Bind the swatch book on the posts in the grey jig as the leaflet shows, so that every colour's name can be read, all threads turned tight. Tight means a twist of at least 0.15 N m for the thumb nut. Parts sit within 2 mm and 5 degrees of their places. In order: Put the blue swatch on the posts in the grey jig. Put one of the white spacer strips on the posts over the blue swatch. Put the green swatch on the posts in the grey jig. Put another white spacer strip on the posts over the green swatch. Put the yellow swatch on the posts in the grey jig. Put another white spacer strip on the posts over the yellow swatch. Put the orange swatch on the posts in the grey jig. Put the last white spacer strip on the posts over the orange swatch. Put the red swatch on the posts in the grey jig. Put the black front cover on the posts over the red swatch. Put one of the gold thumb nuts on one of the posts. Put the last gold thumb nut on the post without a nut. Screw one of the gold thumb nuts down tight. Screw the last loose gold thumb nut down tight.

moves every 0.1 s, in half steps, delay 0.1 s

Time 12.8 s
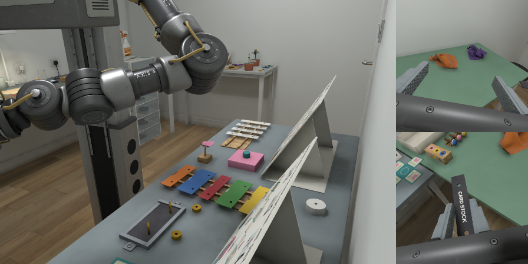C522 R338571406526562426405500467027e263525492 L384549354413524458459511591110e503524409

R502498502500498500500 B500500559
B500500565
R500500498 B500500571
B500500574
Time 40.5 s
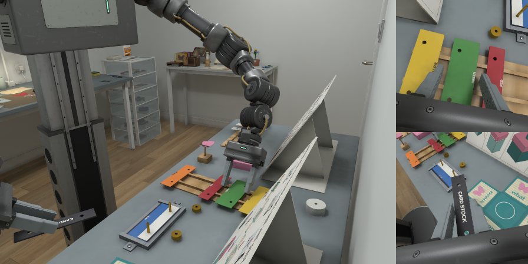C522 R431588362569561538549500413027e333508355 L523616428466580450417500556062e532530515

L500506500
hold
hold
L500500500500500500483
hold
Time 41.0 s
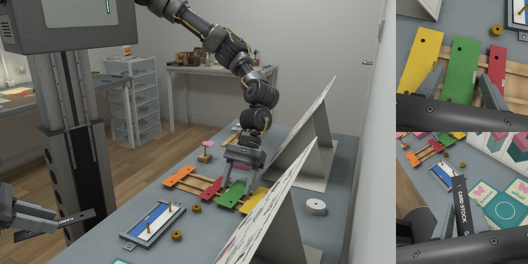C522 R431588362569561538549500413027e333508355 L523617428466580450417500556062e531531515

hold
hold
hold
hold
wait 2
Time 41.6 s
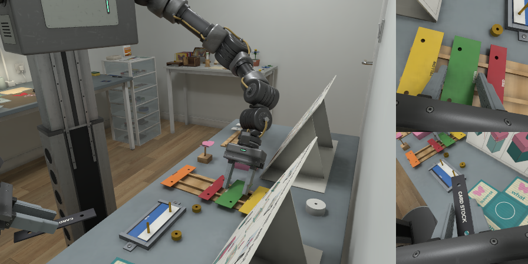C522 R431588362569561538549500413027e333508355 L523617428466580450417500556051e531531514

L500488500
L498472500
L494450499e511488521
L485434494
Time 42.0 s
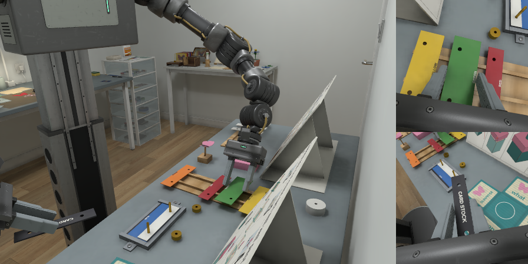C522 R431588362569561538549500413027e333508355 L523613428466580450417500556051e532530516

L466440482
L442454467498498500500
L418472454500496502500
L403486448500496502500
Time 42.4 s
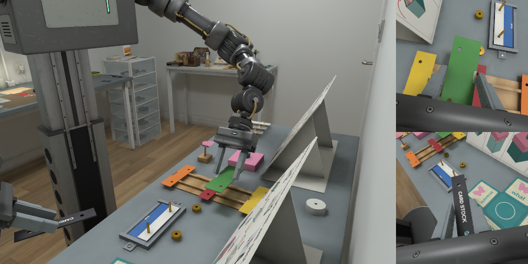C522 R431588362569561538549500413027e333508355 L514602423467580450417500555051e534528518

L399496446500496500500
L399502446
L399502448500496500500
L401504448
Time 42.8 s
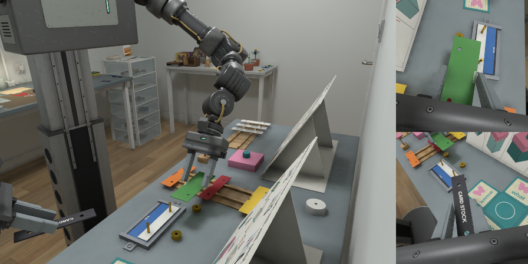C522 R431588362569561538549500413027e333508355 L492601412468580449415500553051e528534509

L409508451498496500500
L422514459
L446522470
L468530482
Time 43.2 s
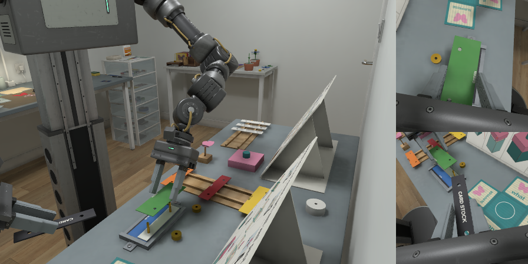C522 R431588362569561538549500413027e333508355 L474603402469580448414500551051e518539498

L485528494
L494518499
L498508500
hold
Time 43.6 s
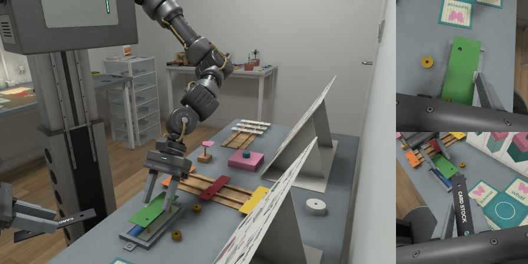C522 R431588362569561538549500413027e333508355 L471609401469580448414500551051e514542495

L500500500
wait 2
L500502500500498500500
L500504500
L500504500
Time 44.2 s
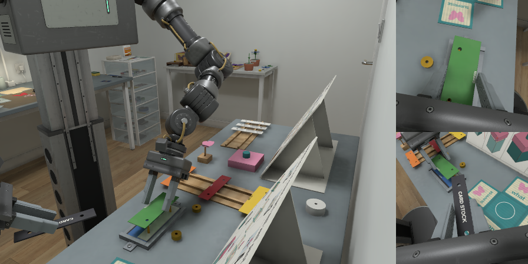C522 R431588362569561538549500413027e333508355 L470609401469580448414500550051e513542495

L500504500
L500504500
L500504502
L500504502
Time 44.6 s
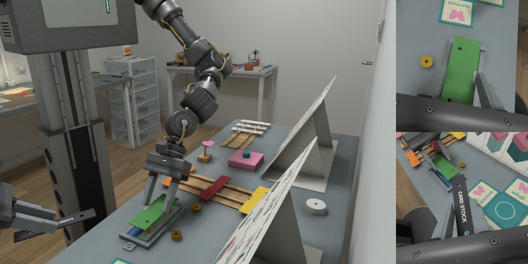C522 R431588362569561538549500413027e333508355 L471610401469580448414500550051e513543495

L500506502
L500504500
hold
hold
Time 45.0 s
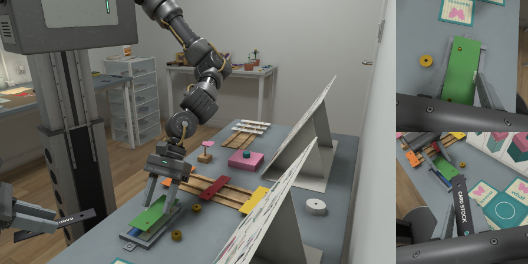C522 R431588362569561538549500413027e333508355 L471611401469580448414500550051e513543495

hold
L500508500
L500516500
L500522502
L500524502
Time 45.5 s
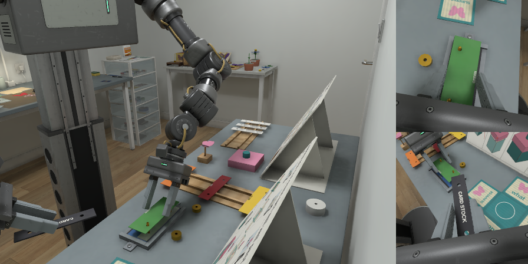C522 R431588362569561538549500413027e333508355 L471613401469580448414500550051e512543495

L500520500
L502512500500500500510
L502506500
L500502500
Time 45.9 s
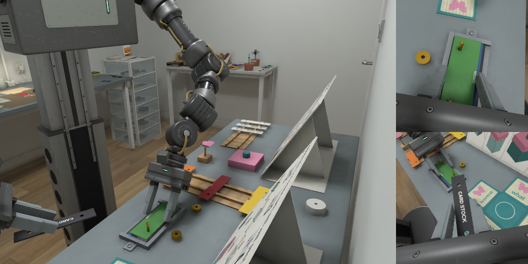C522 R431588362569561538549500413027e333508355 L471617401469580448414500550058e511544495

hold
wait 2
L500498500
L500488500
L500472502
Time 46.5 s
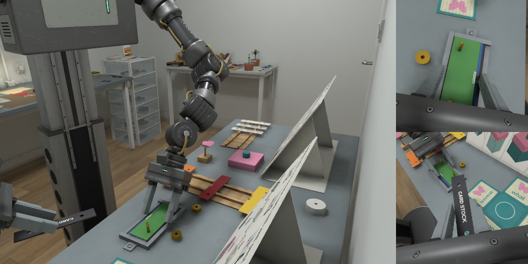C522 R431588362569561538549500413027e333508355 L470617401469580448414500550061e510544495

L503448506e517490510
L507432511500498500477
L513430527500494500500
L522442544500490498500
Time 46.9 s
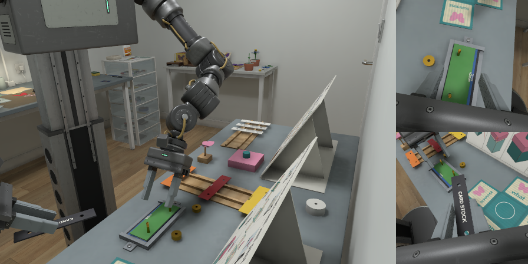C522 R431588362569561538549500413027e333508355 L472603404471580447413500549060e516541499

L535460568496482499500
L545478587494474501500
L550492599494470501500
L553498600494468499500
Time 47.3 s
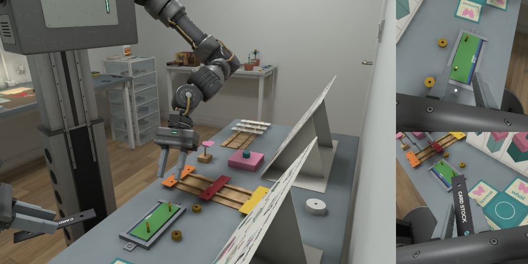C522 R431588362569561539549500413027e333508355 L480597418479578441406502535038e522541513

L551502601496468499500
L553502600496466499500
L553502600494466499500
L553504602494468497500
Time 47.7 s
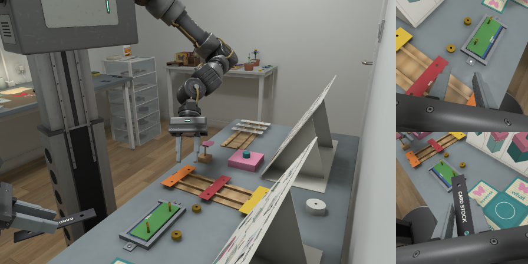C522 R431588362569561538549500413027e333508355 L491597439495576435401504512038e524540540

L555504604494466497500
L555502600494466497500
L553502602494466499500
L555502602494468499500
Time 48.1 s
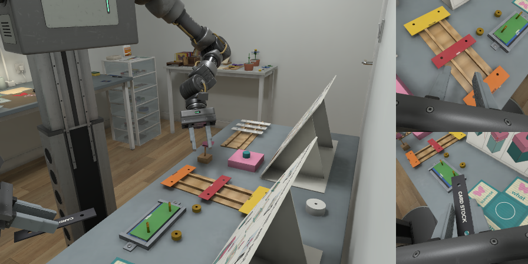C522 R431588362569561538549500413027e333508355 L503597461512573433401505487038e520535565

L553502604494468497500
L555502604494466497500
L553502602494466497500
L553502602494466497500
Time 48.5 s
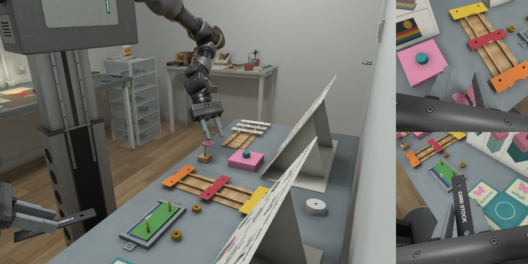C522 R431588362569561538549500413027e333508355 L517598485531570435408505461038e515523587

L553502604494466497500
L553502604494466497500
L553502602494468499500
L553502604496468499500
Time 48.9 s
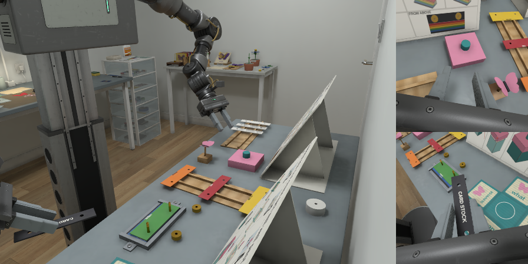C522 R431588362569561538549500413027e333508355 L527598505546567441419504442038e513516593

L553502606496466497500
L551502606496466497500
L549504605494466499500
L551506605494466499500
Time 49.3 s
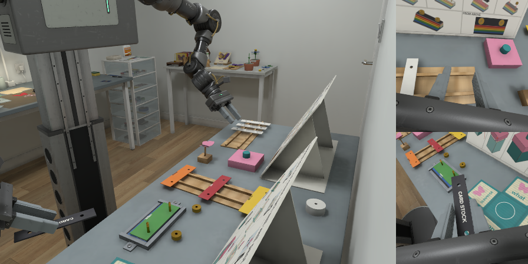C522 R431588362569561538549500413027e333508355 L538598527559564451435502424038e513507598

L546512597496472499500
L538520582498480498500
L527534557500488498500
L516542534500494500500
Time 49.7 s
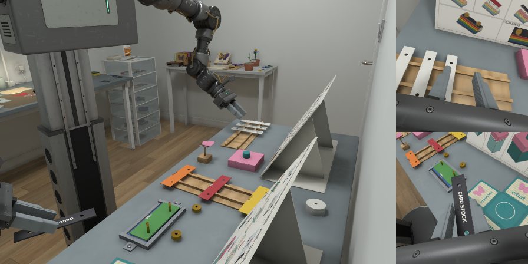C522 R431588362569561538549500413027e333508355 L548601546568562460449500414038e513503600

L506536515500496500500
L501526506
L500514500
hold
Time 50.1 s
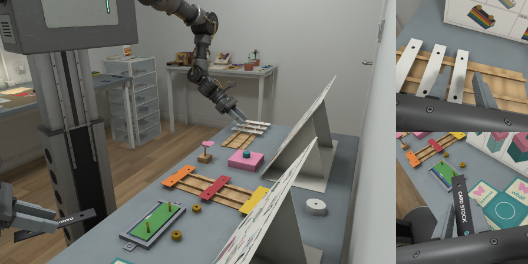C522 R431588362569561538549500413027e333508355 L549608549569561462451500413038e510509600

hold
hold
L506510499
L512522497
L509532495
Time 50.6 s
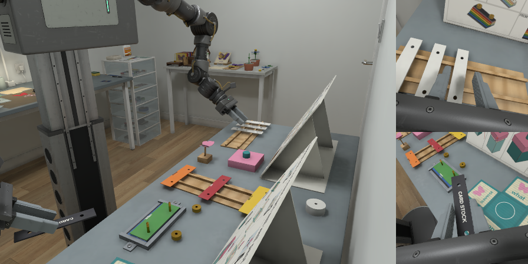C522 R431588362569561538549500413027e333508355 L550609549569562462451500413038e509510600

L506534497
L504526500
L500518500
hold
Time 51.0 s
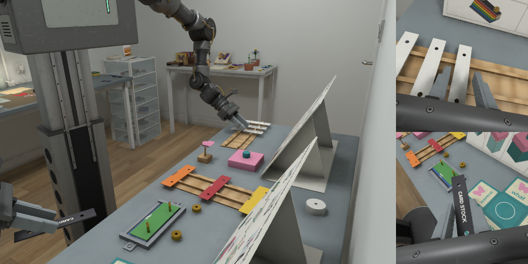C522 R431588362569561538549500413027e333508355 L552616549569561462451500413038e507515598

L500504500
hold
L500500500500500500483
hold
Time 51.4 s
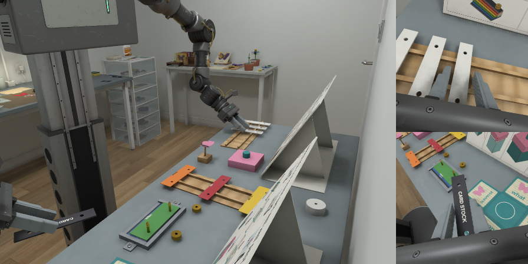C522 R431588362569561538549500413027e333508355 L552617549569562462451500413038e506517598

hold
hold
hold
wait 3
L500488498
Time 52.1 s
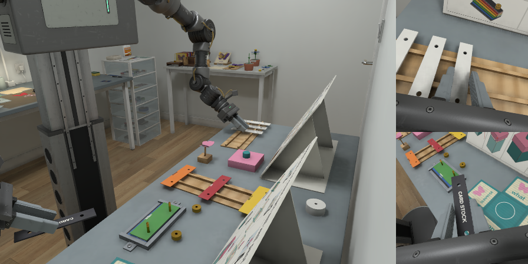C522 R431588362569561538549500413027e333508355 L552617549569562462451500413027e506517598

L500472498
L498446496500502500500
L495426489500504500500
L486424471500508500500
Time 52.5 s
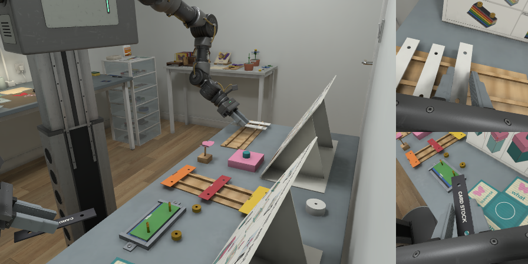C522 R431588362569561538549500413027e333508355 L551608548569562461451500413027e509511599

L478434452500514500500
L467452426498524500500
L456472405498530500500
L451488393498532498500
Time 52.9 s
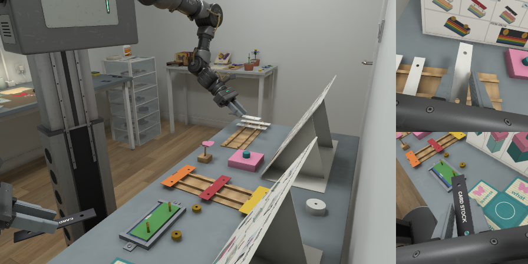C522 R431588362569561538549500413027e333508355 L544596533561562451438500422027e515502599

L448498392500534500500e500534486
L448502392500534500500e504536481
L448502392500534500500
L446502392498534502500
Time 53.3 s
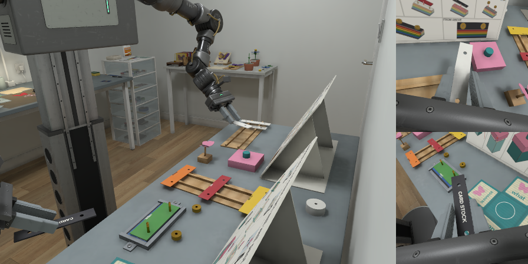C522 R431588362569561538549500413027e333508355 L534596513550561439423501437027e515507597

L447502394498534502500
L447502396500534500500
L447502394500534500500
L447502394500534500500
